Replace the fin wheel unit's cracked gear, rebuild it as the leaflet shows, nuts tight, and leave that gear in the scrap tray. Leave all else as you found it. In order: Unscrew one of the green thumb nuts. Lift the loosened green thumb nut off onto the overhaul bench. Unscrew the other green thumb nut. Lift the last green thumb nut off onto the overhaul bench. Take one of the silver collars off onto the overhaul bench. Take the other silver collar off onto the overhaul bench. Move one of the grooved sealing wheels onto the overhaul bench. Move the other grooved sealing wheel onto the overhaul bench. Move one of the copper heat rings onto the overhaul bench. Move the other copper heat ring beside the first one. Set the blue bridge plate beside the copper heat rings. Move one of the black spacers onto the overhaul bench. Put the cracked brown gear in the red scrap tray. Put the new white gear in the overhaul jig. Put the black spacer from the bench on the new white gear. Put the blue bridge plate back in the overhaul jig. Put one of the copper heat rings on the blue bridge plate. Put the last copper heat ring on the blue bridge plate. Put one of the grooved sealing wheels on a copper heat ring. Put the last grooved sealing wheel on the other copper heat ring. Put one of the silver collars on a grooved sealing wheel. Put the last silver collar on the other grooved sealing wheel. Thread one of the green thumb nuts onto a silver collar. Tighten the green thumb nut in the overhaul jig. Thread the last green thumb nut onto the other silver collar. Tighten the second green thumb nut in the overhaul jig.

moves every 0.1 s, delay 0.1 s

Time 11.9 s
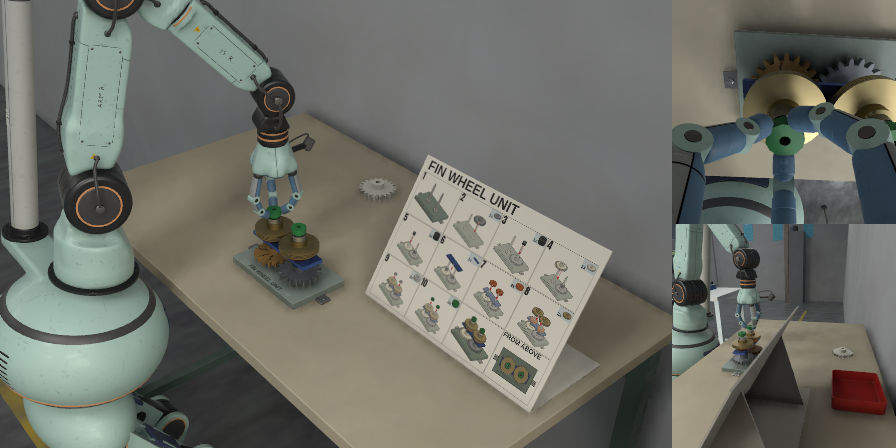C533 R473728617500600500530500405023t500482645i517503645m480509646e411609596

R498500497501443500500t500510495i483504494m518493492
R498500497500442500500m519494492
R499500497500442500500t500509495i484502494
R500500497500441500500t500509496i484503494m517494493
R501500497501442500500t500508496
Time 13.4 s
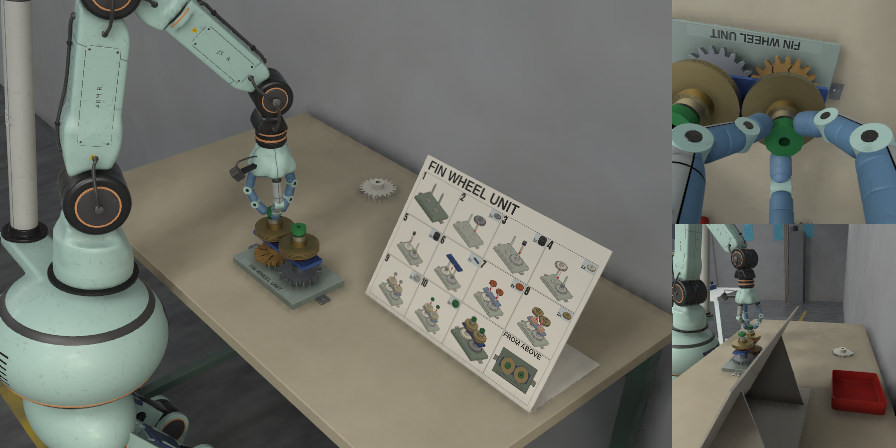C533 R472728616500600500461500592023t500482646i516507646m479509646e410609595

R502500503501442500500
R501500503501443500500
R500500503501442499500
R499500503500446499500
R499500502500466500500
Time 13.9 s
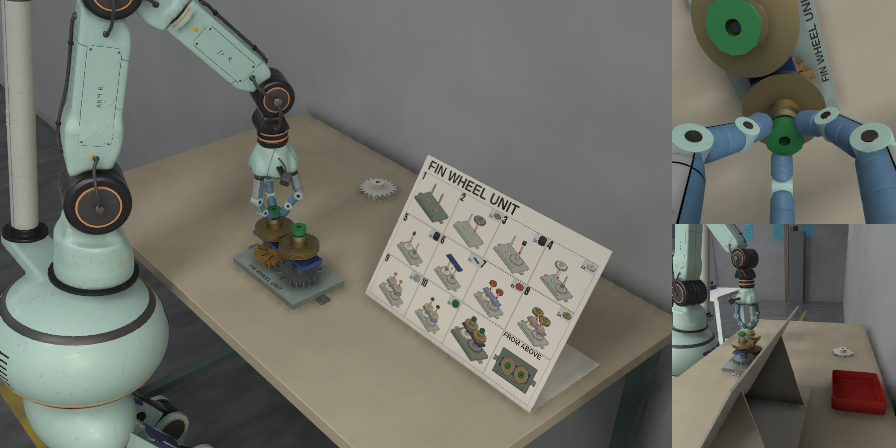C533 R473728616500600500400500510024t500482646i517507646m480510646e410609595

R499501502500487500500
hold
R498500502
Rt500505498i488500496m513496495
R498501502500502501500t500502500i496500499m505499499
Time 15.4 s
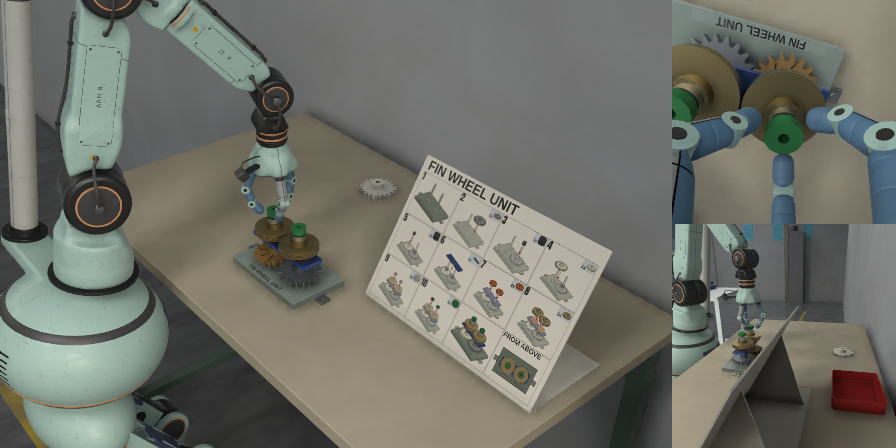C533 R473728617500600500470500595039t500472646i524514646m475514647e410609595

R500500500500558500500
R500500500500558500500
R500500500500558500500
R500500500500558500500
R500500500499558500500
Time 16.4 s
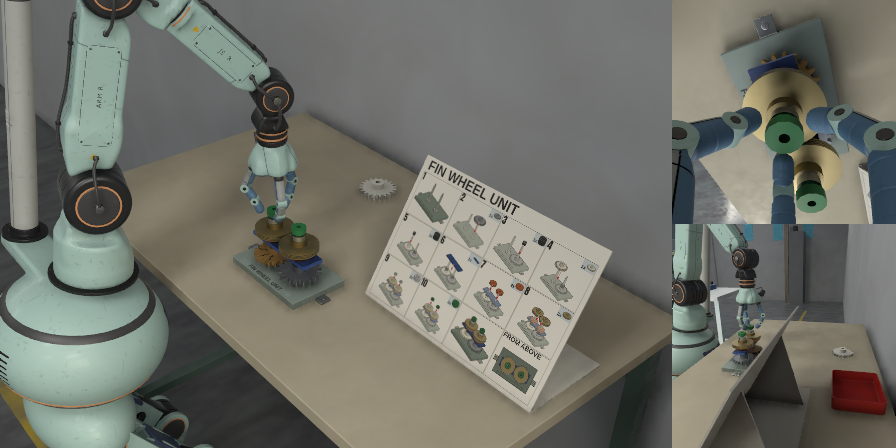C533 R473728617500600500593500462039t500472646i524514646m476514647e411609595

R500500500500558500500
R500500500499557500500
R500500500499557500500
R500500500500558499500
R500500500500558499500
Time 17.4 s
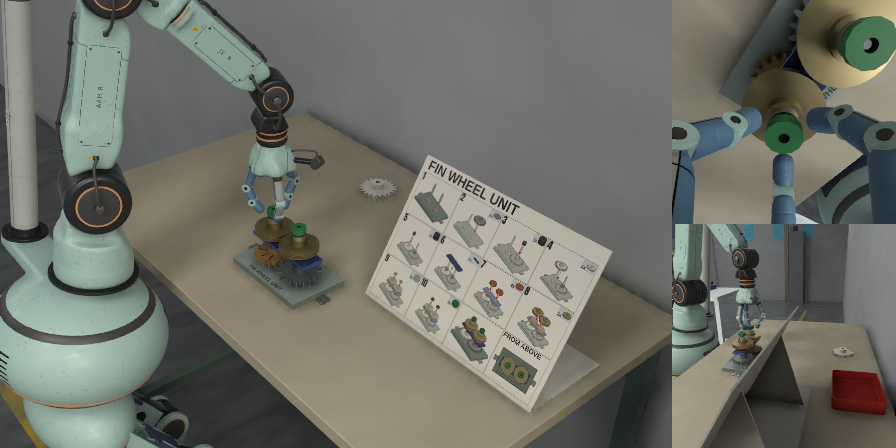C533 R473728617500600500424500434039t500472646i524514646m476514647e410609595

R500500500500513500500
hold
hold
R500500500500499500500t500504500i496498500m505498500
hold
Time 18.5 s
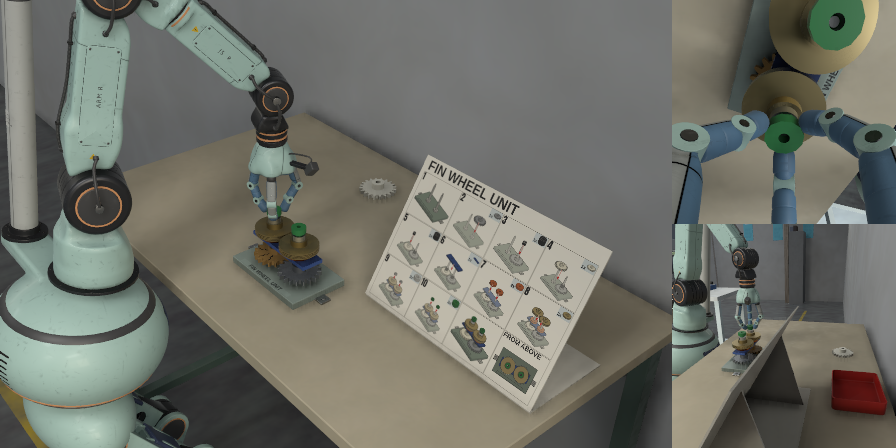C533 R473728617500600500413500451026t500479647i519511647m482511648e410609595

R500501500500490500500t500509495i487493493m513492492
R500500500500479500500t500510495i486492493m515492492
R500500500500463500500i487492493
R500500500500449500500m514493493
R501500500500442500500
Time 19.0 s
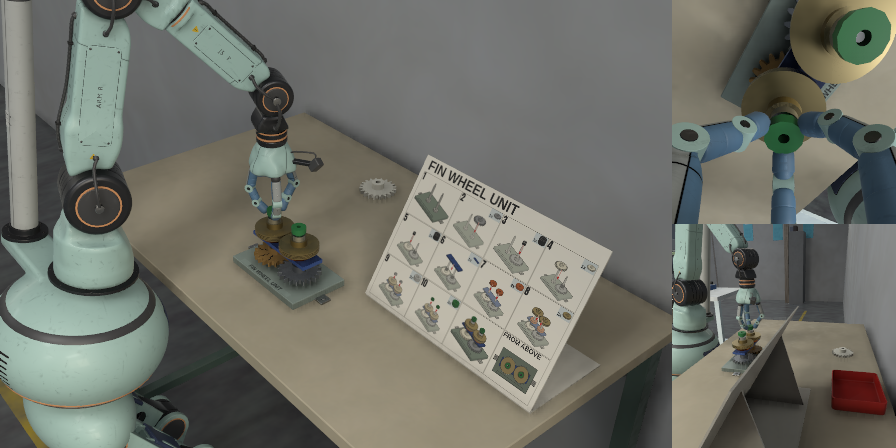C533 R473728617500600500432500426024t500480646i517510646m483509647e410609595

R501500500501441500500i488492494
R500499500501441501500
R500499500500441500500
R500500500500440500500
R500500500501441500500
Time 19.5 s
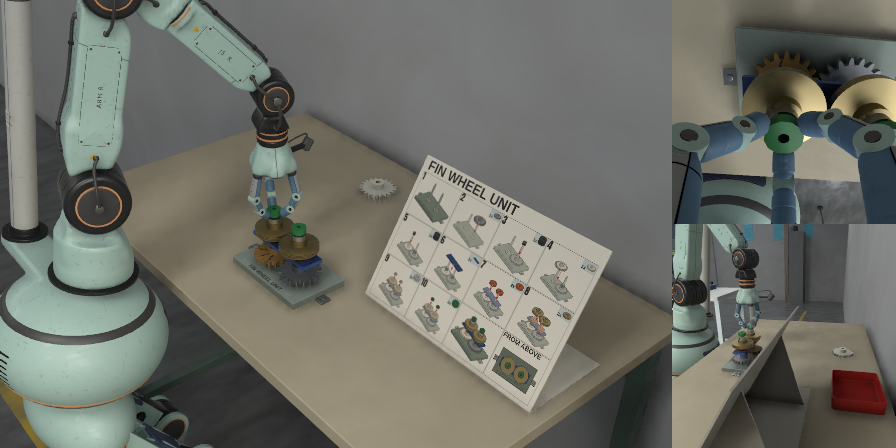C533 R473728617500600500534500406024t500480646i517510646m483510647e411609595

R500500500501442500500
R500500500501441500500
R500500500500441500500
R500500500500441500500
R500499500500441501500
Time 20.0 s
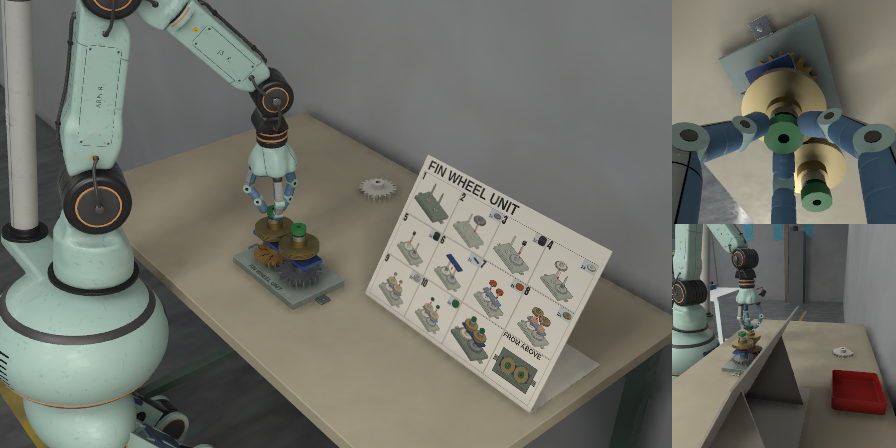C533 R473728616500600500599500487024t500480646i518510646m483510646e410609595

R500499500500441501500
R500500500501441500500
R500500500501441500500
R500500500500442500500
R500500500500441500500
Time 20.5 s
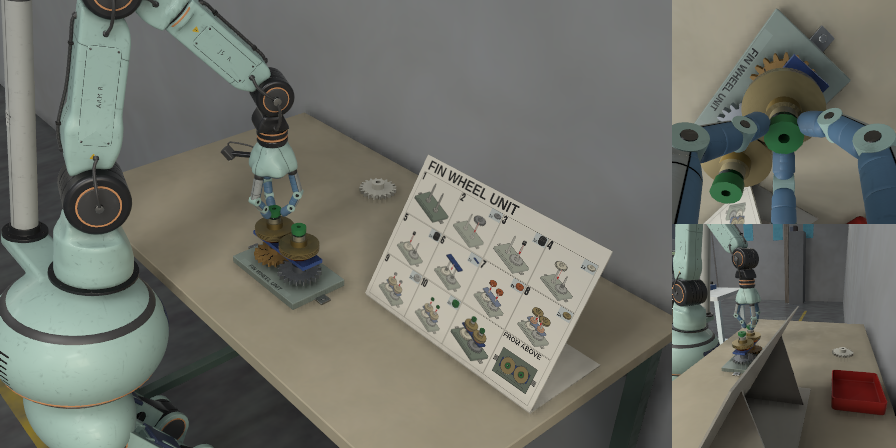C533 R473728617500600500557500582024t500480646i518510646m483510646e411609595

R500500500500441500500
R500500500500441500500
R500500500501441500500
R500500500501441500500
R500500499500442500500
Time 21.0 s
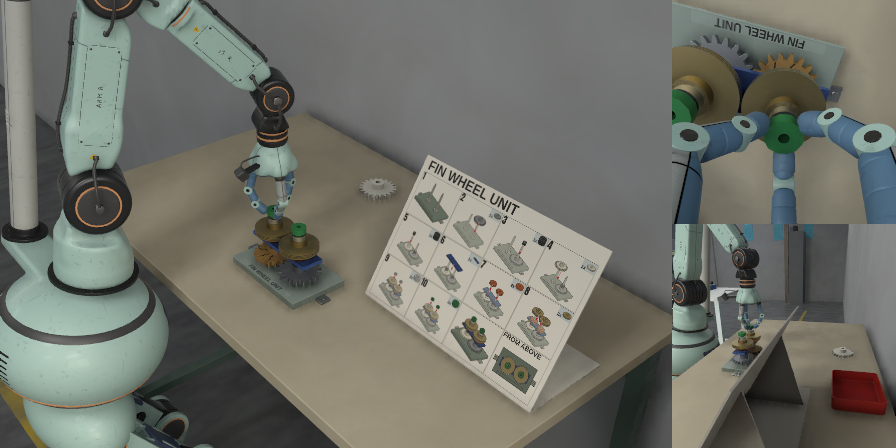C533 R473728617500600500452500588024t500480646i518510646m483510646e411609595

R500500500500441500500
R500500500500441500500
R500500499501445500500
R500500500501466500500
R501500500500488500500
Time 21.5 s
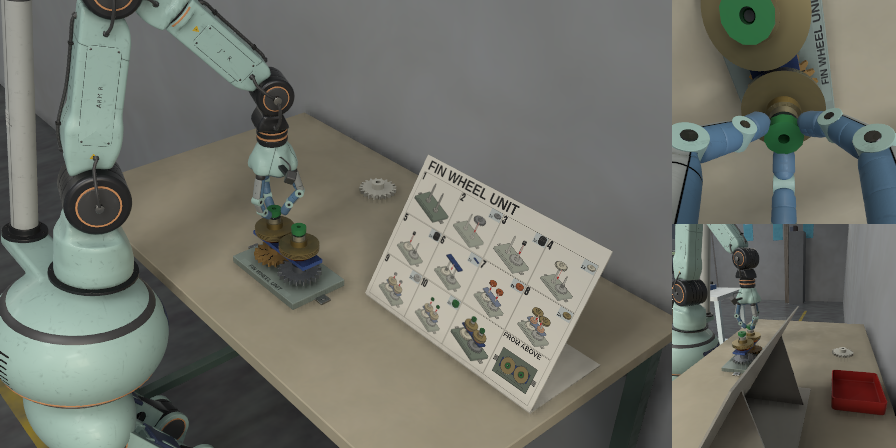C533 R473728617500600500400500499024t500480646i518510646m483510646e411609595

hold
hold
R500500500500501500500t500507497i490494495m511495495
R500500500500505500500t500502499i497498498m504498498
R500500500500516500500t500499500i501501500m499500500
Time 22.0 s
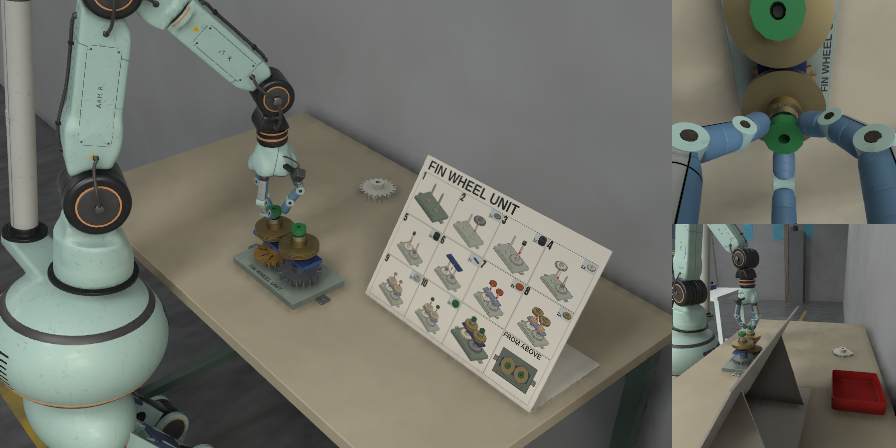C533 R473728617500600500401500489024t500480646i518510646m483510646e411609596

R500500500500528500500t500497500i502502500m497501500
R500500499500542500500t500495500i504503500m495502500
R500500499499552500500t500494500i505503500m493503500
R500500500499556500500t500497501i504502500m496502500
R500500501499558500500i502501500
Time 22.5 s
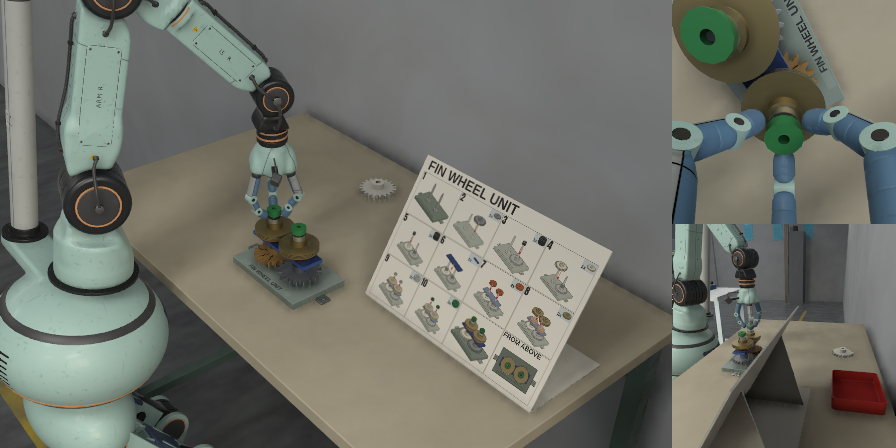C533 R473728616500600500412500548035t500474646i522513646m478512647e410609595

R500500500500558500500
R500500500500558500500t500499500
R500500500499557500500t500499500
R500500500499557500500
R500500500500558500500
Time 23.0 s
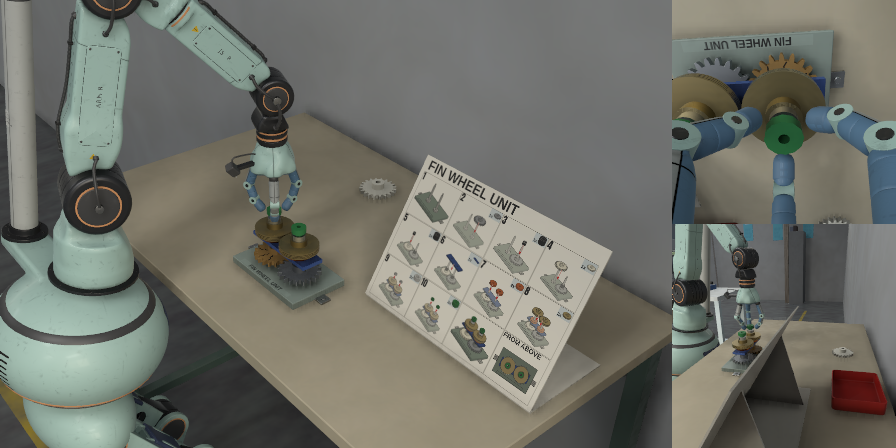C533 R473728617500600500500500600039t500473647i524514646m476513647e410609595

R500500500500557500500
R500500500500558500500
R500500500499557500500
R500500500499558500500
R500500500500558500500
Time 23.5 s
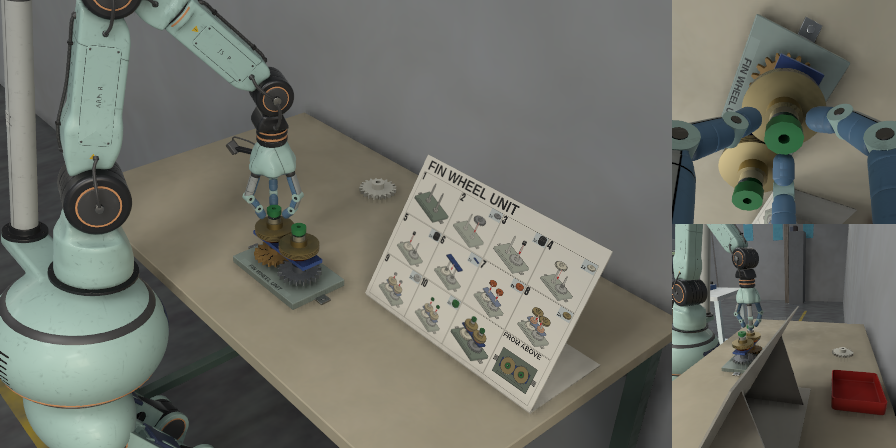C533 R473728617500600500588500547039t500472647i524514646m476513647e410609595

R500500500500557500500
R500500500500557500500
R500500500500557500500
R500500500499557500500
R500500500499558500500
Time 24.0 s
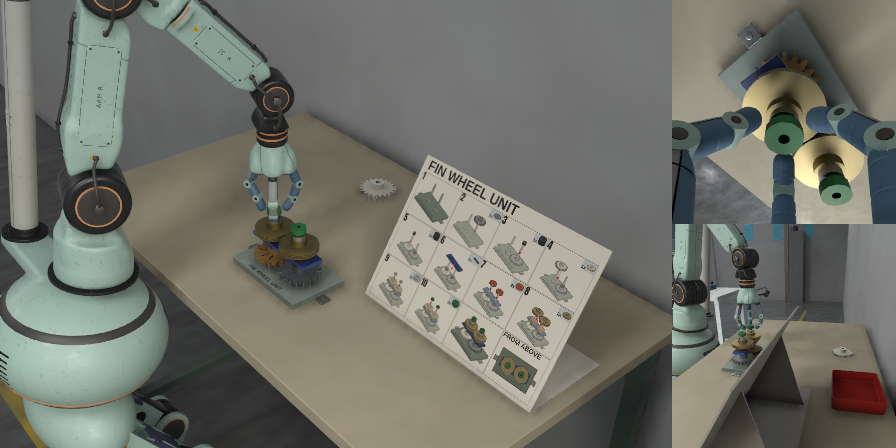C533 R473728617500600500576500435039t500472647i524514646m476513647e411609595

R500500500499558500500
R500500500500558500500
R500500500500558500500
R500500500499557500500
R500500500499557500500
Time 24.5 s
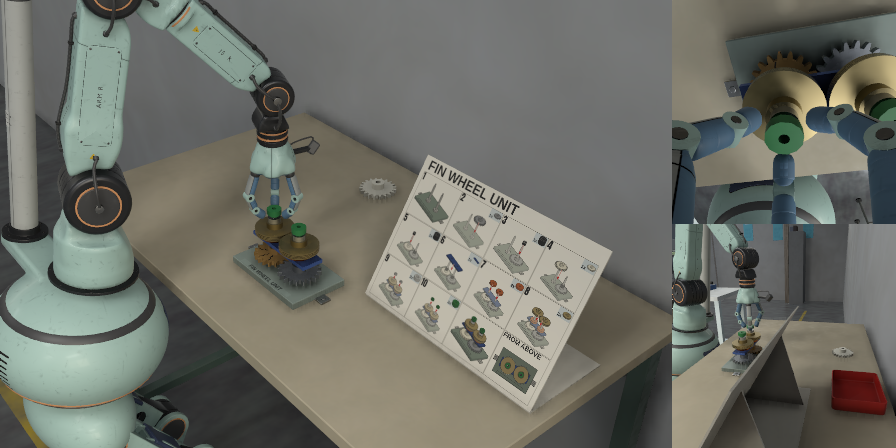C533 R473728617499600500490500401039t500472647i524514646m476513647e411609595

R500500500499558500500
R500500500499554500500
R500500500500534499500
hold
R500500500500502500500
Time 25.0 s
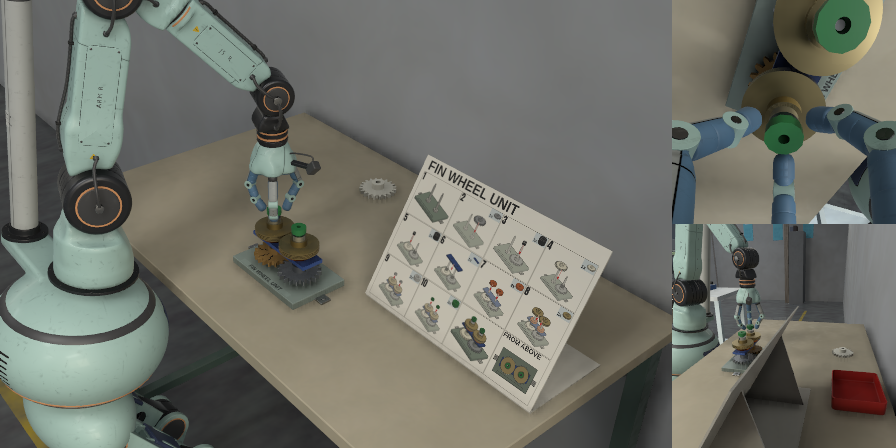C533 R473728617500600500413500450039t500472647i524514646m476513647e410609595

hold
hold
R500500500500499500500t500505500i496498500m505498500
hold
Rt500505500i496498500m505497500
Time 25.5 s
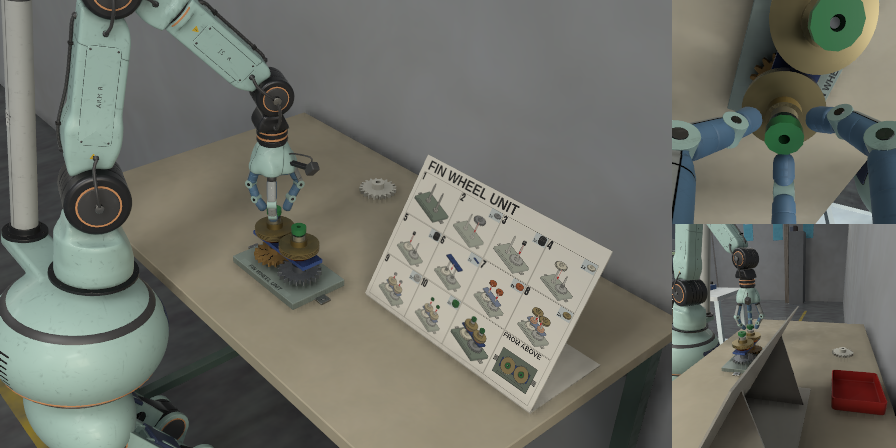C533 R473728617500600500413500450037t500473647i523513646m477513647e410609595

Rt500505500i496498500m504497500
Rt500505500i496498500m504497500
Rt500501500i496498500m500499500
Rt500503499i498499499m504498498
R500500500500499500500t500507497i493496497m509495496
R500500500500491500500t500509496i491495495m512493494
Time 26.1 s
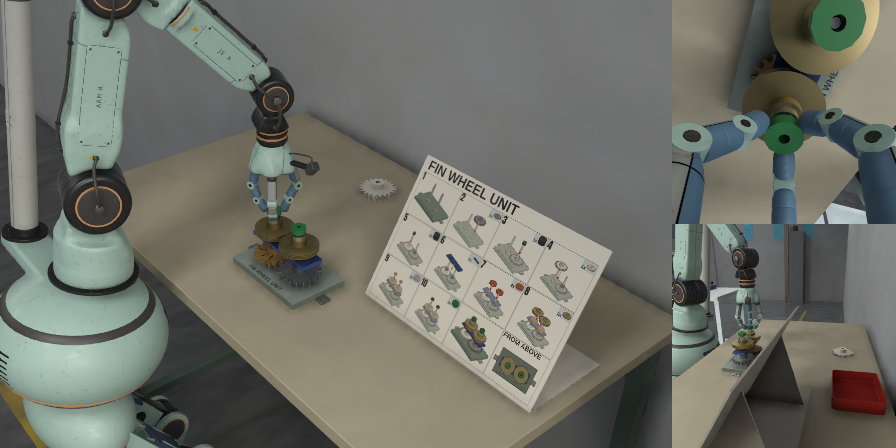C533 R473728617500600500413500450026t500479647i518511647m481511647e410609595

R500500500500479500500m511494495
R500500500500463500500
R500500500500449500500i492494496
R500500500500442500500i491494496m511494495
R500499500501441500500t500509496i490493495m513493494
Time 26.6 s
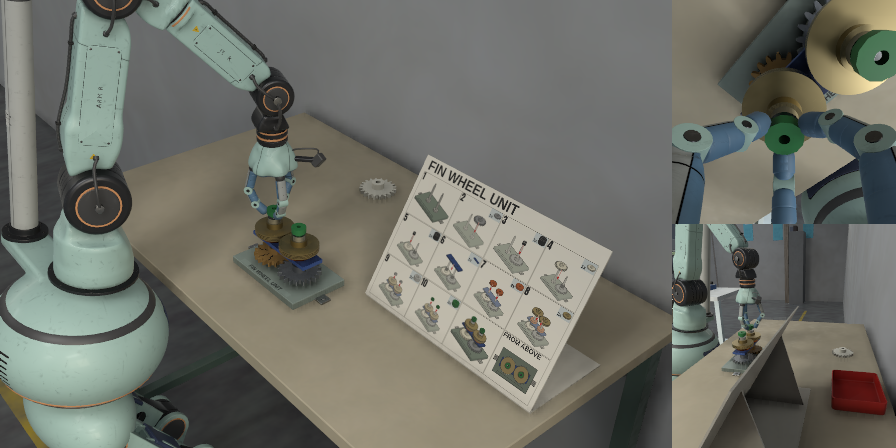C533 R473728617500600500450500414024t500480646i517511646m482510647e411609595

R500499500501441500500t500510495i489492494m514492493
R500500500500442500500t500511495i488492493
R500500500500442500500i488492494m514492493
R500499500501441500500
R500499500501441500500
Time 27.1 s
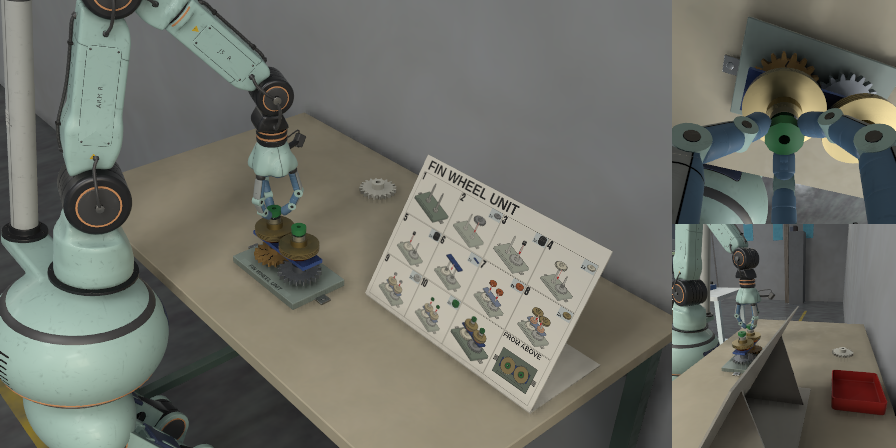C533 R473728617500600500554500416024t500480646i517510646m483510647e410609595

R501500500500441500500
R501500500500441500500
R500499500500441501500
R500499500500441500500
R500500500501441500500
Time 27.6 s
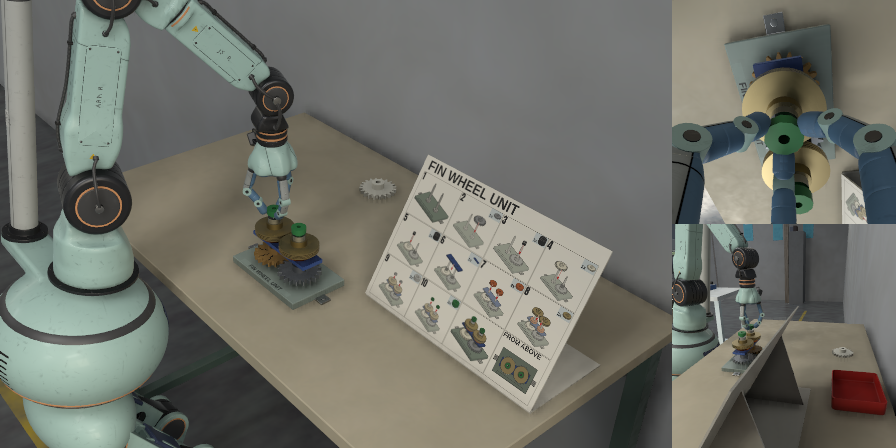C533 R473728617500600500600500510024t500480646i517510646m483510647e410609595

R500499500501441500500
R501499500500441500500
R500500500500441500500
R500500500500441501500
R500499500500442501500
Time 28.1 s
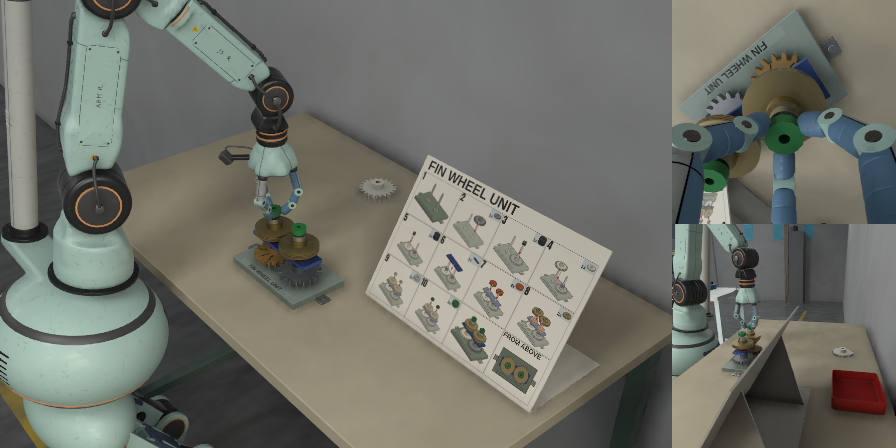C533 R473728617500600500536500593024t500480646i518510646m483510647e410609595

R500499500500441500500
R500499500501442500500
R500499500501442500500
R500500500500441500500
R500500500500441500500
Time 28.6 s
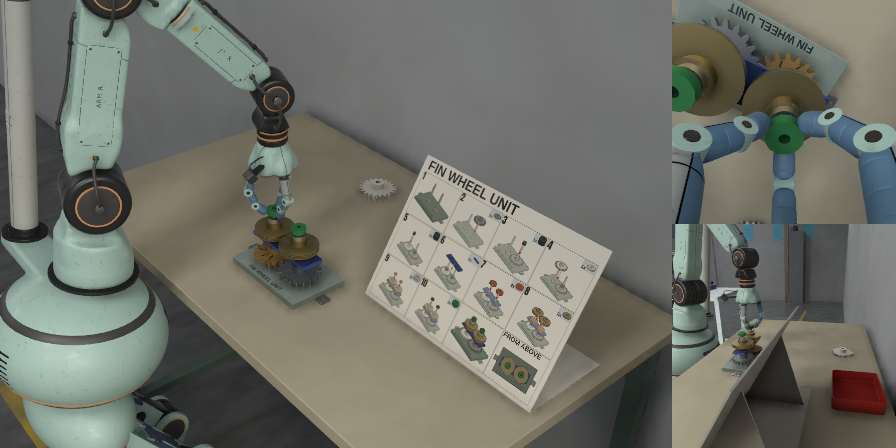C533 R473727617500600500434500575024t500480646i518510646m483510647e410609595

R500499500500440500500
R500499500501446500500
R500500500501466500500
R500500499500487500500
Rt500509496i490493495m512493494
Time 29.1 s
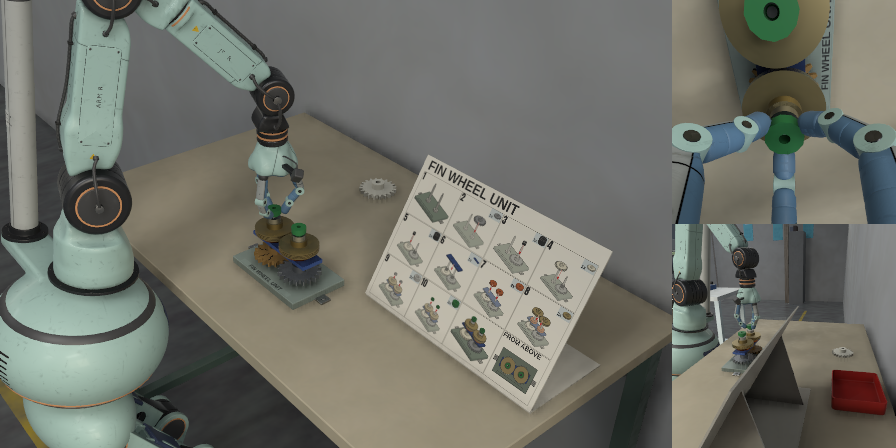C533 R473727617500600500401500488024t500480646i518510646m483510647e410609595

Rt500508497i491494496m511494495
Rt500506498i493495497m509495496
R500499500500502500500t500502499i497498499m503498499
R500500500500505500500t500499500i501501500m499500500
R500500500500515500500t500497500i503502500m497501500
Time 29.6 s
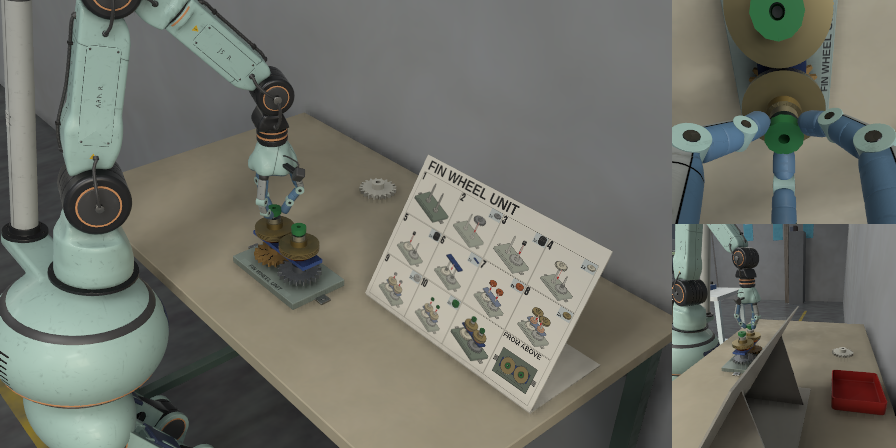C533 R473727617500600500401500490025t500479647i518510646m482510647e410609595

R500500500500528500500t500495500i504503500m496502500
R500500500499542500500t500494500i505503500m494503500
R500500500499552500500t500496500i503502500m496503500
R500500500500556500500
R500500500500559500500
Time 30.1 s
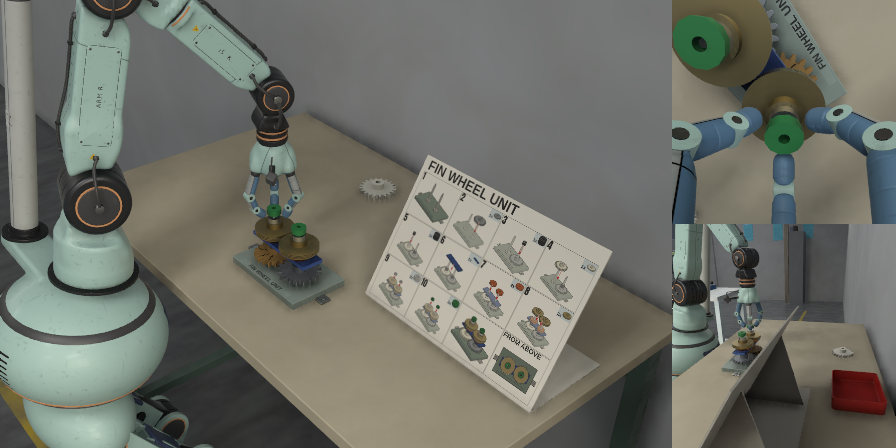C533 R473727617500600500417500556038t500473647i523513646m476514647e410609595

R500500500499558500500
R500500500499557500500
R500500500500558500500
R500500500500557500500
R500500500499558500500
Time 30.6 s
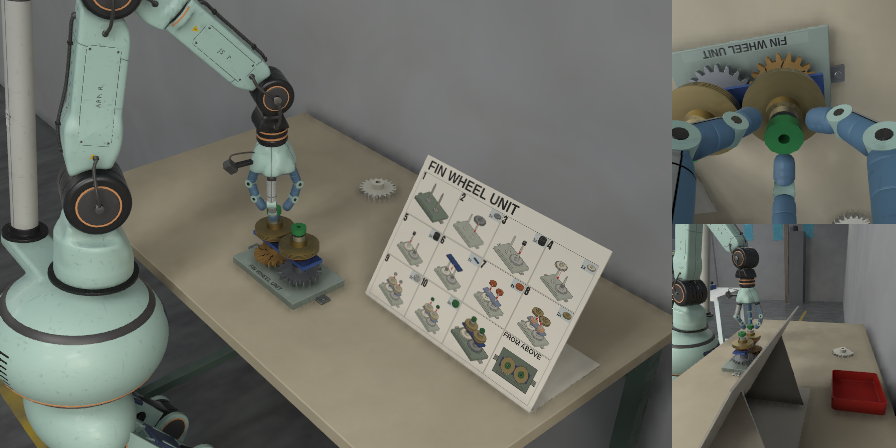C533 R473727617500600500511500599039t500473647i523514646m476514647e410609595

R501500500499558500500
R500500500500557500500
R500500500500557500500
R500500500499557500500
R500500500499558500500
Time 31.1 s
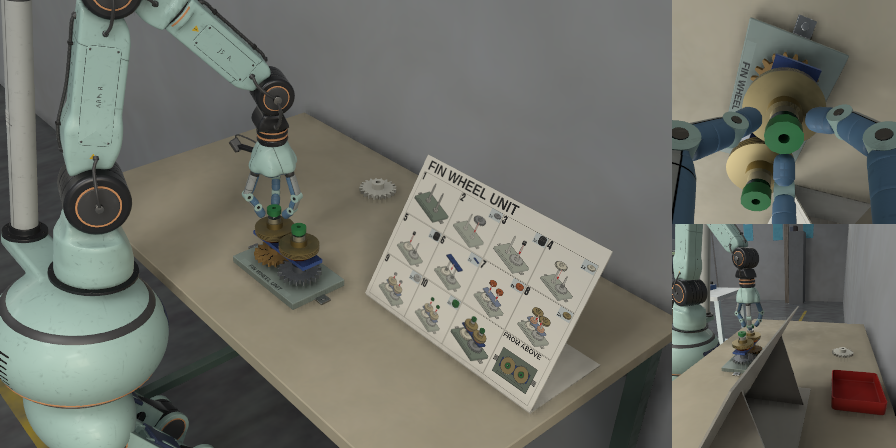C533 R473727617500600500593500537039t500473647i523514646m476514647e410609595

R500500500500558499500
R500500500500558499500
R500500500500558500500
R500500500500558500500
R500500500499557500500
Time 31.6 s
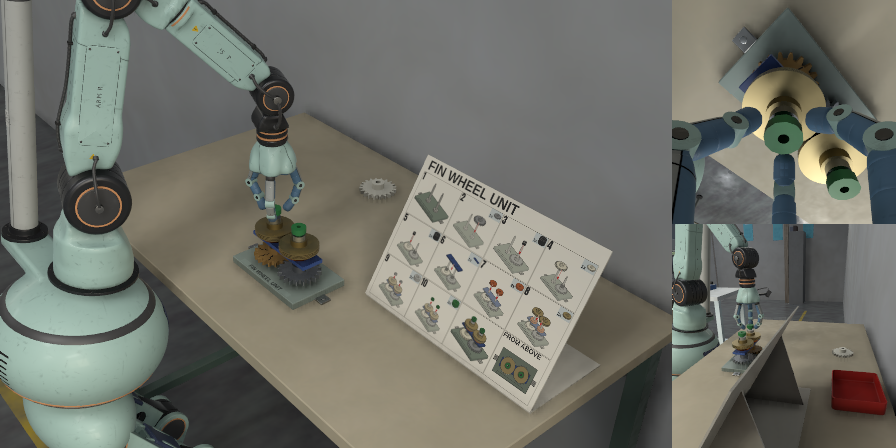C533 R473727617500600500576500435039t500473647i523514646m476514647e410609595

R500500500499557500500
R500500500500558500500
R500500500500558500500
R500500500499558500500
R500500500499557500500
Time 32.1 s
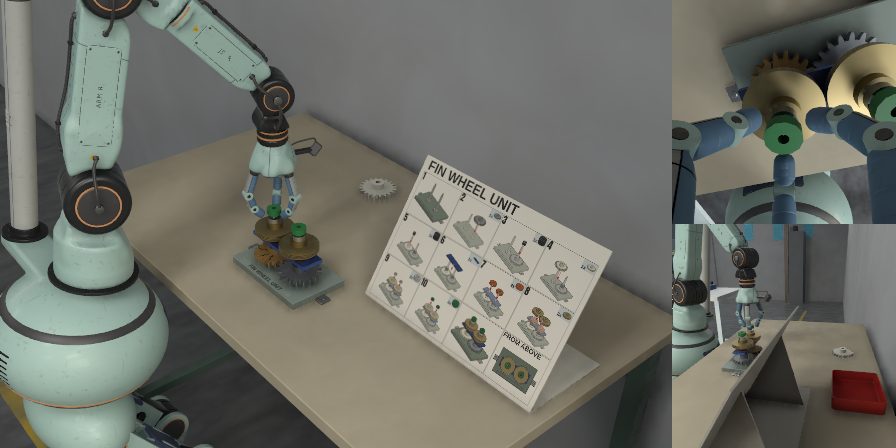C533 R473727617500600500479500402039t500473647i523514646m476514647e410609595

R500500500499557499500
R500500500500553499500
R500500500500533500500
R500500500500512500500
hold
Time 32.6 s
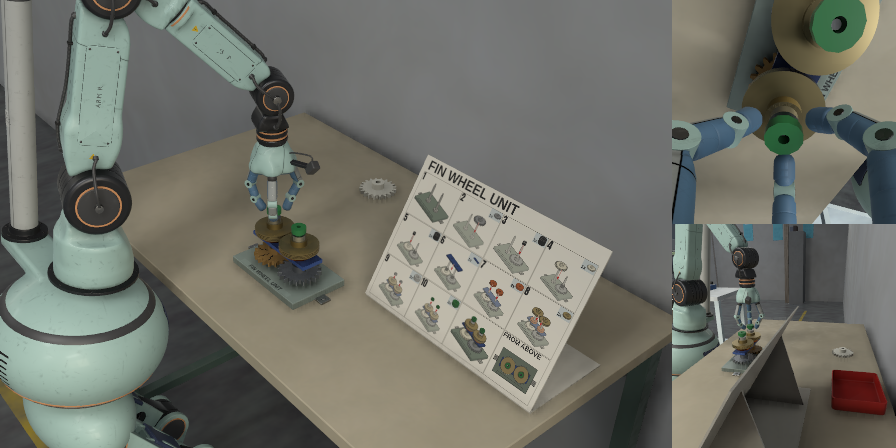C533 R473727616500600500413500450039t500473647i523514646m476514647e410609595

hold
Rt500505500i496498500m505497500
R500500500500499500500
Rt500505500i496498500m505497500
Rt500505500i496497500m505497500
Rt500505500i496497500m505497500
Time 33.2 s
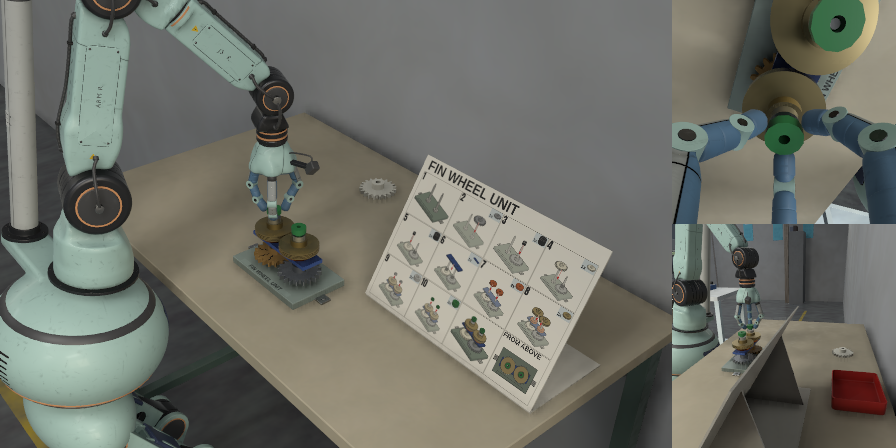C533 R473727617500600500414500450030t500477647i520512646m480512647e410609595

Rt500501500i496497500m501499499
Rt500503498i497498498m505497497
R500500500500499500500t500507497i492495496m510494495
R500500500500491500500t500509496i491495495m512493495
R500500500500479500500
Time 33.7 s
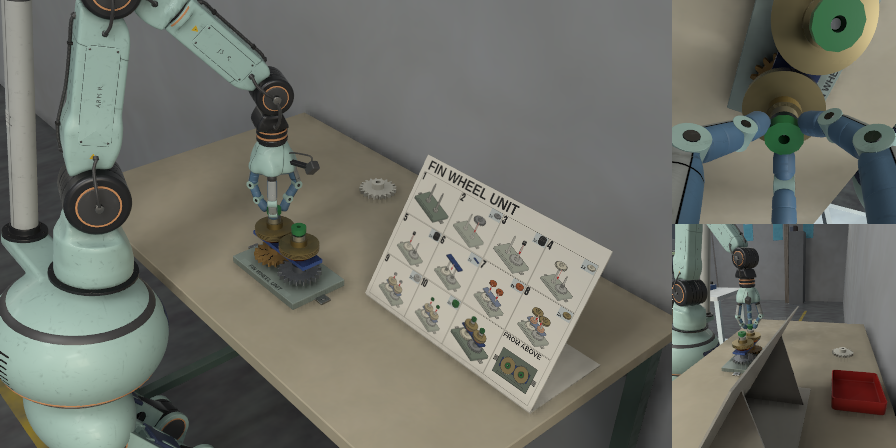C533 R473727617500600500415500448025t500480647i518510646m482510647e410609595

R500500500500463501500m511494495
R500499500500449501500
R500499500501443500500i491494496
R500499500501441500500t500509496i490493495m513493494
R500499500501441500500t500510496i488492494m515492493
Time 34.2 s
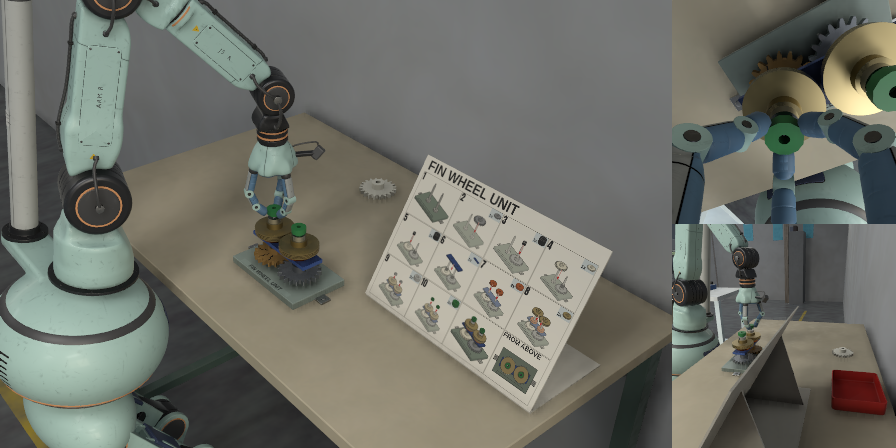C533 R473727617500600500481500402024t500480646i517510646m482510647e410609595

R500500500500441500500t500511495m515492492
R500500500500442500500
R500499500501441500500
R500499500501441500500
R500499500501441500500
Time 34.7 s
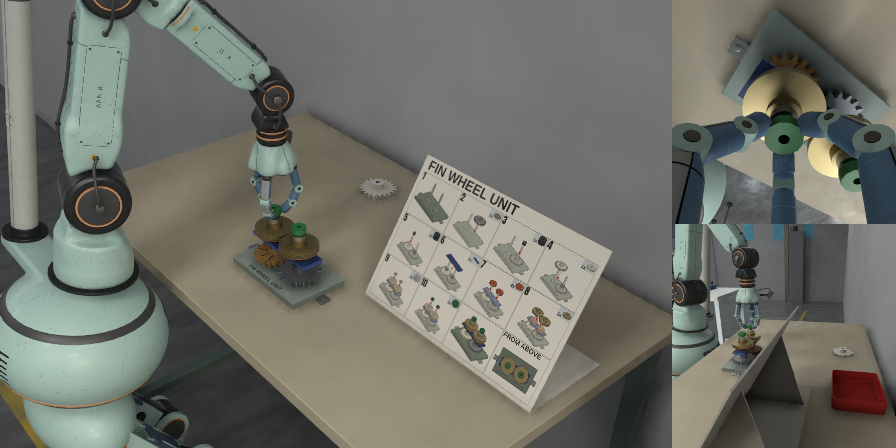C533 R473727617500600500578500438024t500480646i517510646m483510647e410609595

R500499500500441500500
R500499500500441500500
R500499500500441500500
R500499500501442501500
R500499500500442501500
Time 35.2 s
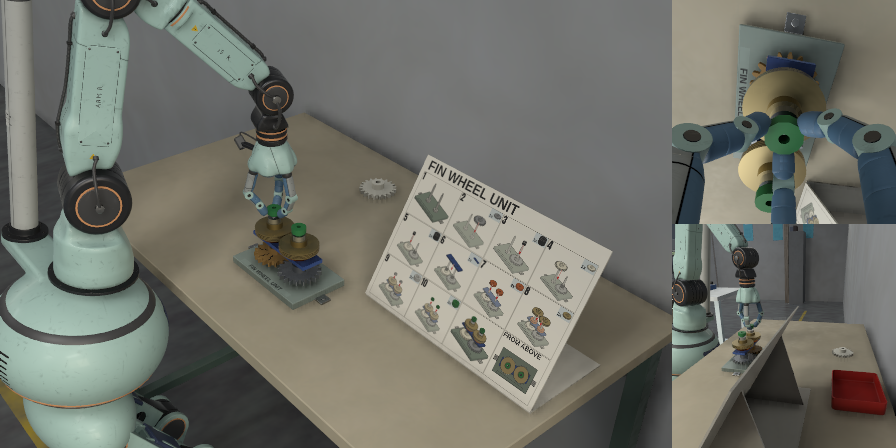C533 R473727617500600500591500542024t500480646i517510646m483510647e410609595

R500499500500441500500
R500499500501442500500
R500499500501442500500
R500499500500441500500
R500499500500441500500
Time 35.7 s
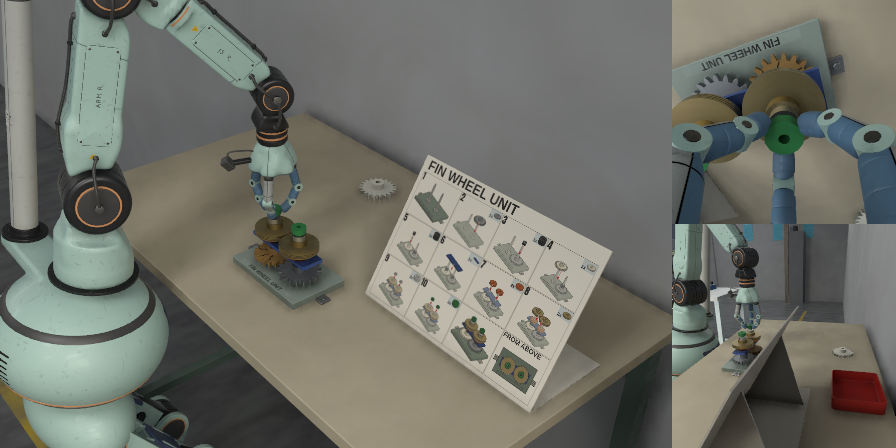C533 R473727617500600500504500600024t500480646i517510646m483510647e410609595

R500499500500441500500
R500499500500441500500i488492493m515493493
R500499500501441500500
R500499500501441500500
R500499500500441500500
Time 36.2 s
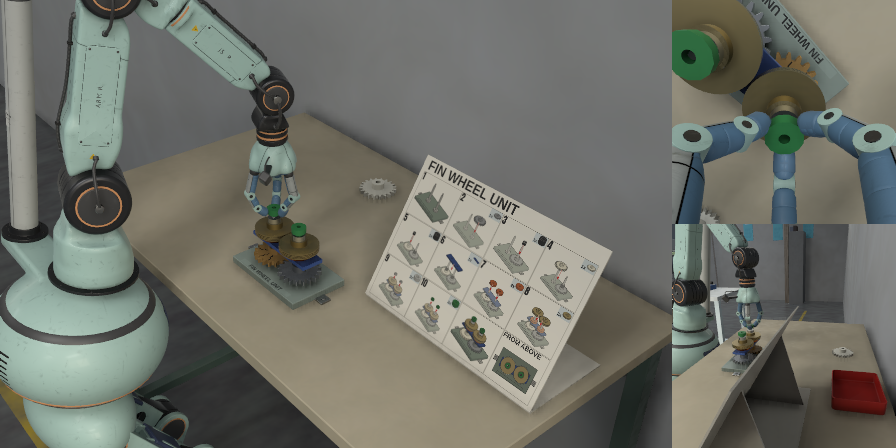C533 R473727617500600500413500550024t500480646i518510646m483510647e410609595

R500499500500445500500
R500499500500466500500
hold
R500499500500498500500t500509496i489493494m512493494
Rt500507497i491494496m510495496
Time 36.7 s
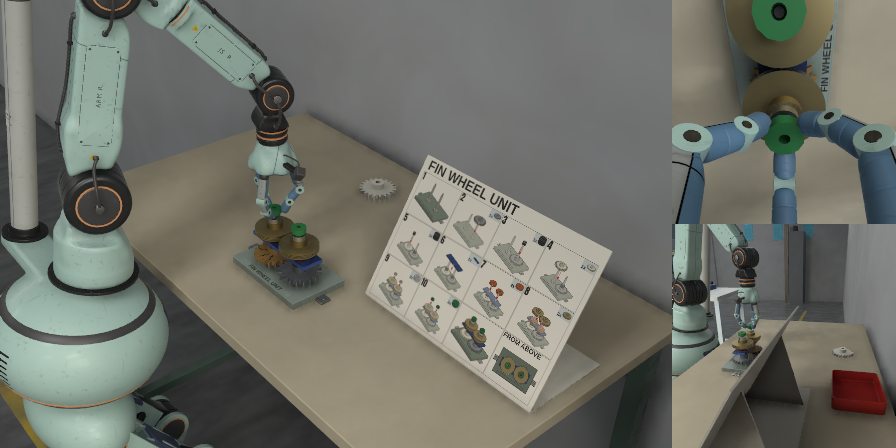C533 R473727617500600500401500488024t500480646i518510646m483510647e410609595

hold
hold
Rm510494495
hold
R499499500
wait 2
R500499500500501500500t500506498i493496497m508496497
R500499500500505500500t500502499i498499499m503499499
R500499500500516500500t500499500i501501500m499501500
R500499500500528500500t500497500i503502500m497501500
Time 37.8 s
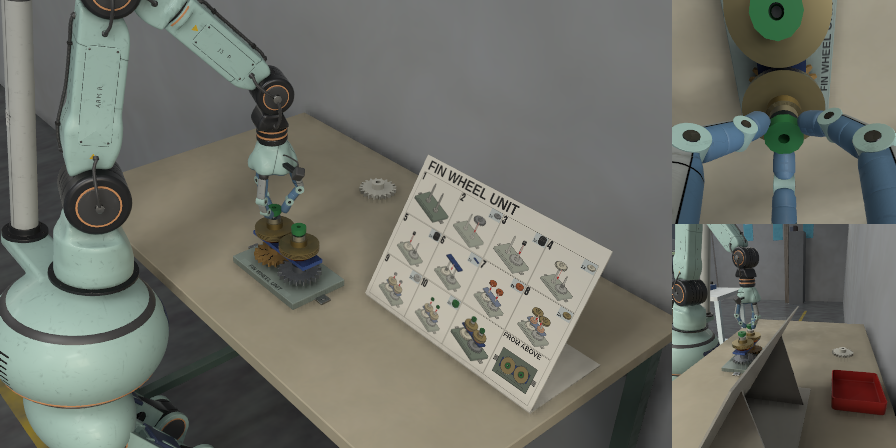C533 R473727617500600500400500491025t500479647i518510647m483511647e410609595

R500499500500541500500t500495500i504503500m495502500
R500500500499550500500t500494500i505504500m493503500
R500500500499554500500t500496500i503502500m496502500
R500500500500556500500
R499500500500555500500
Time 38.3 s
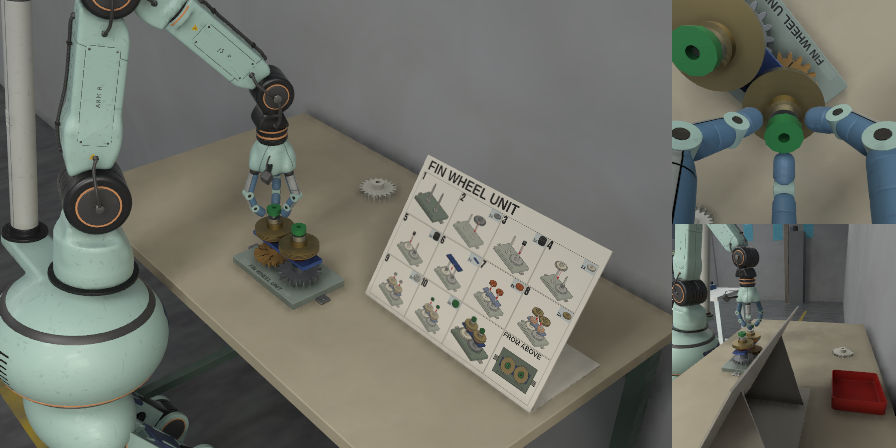C533 R473727617500600500423500564039t500473647i524513647m476514647e410609595

R500500500499555500500
R500500500499555500500
R500500500500555500500
R500500500500555500500
R500500500500556500500
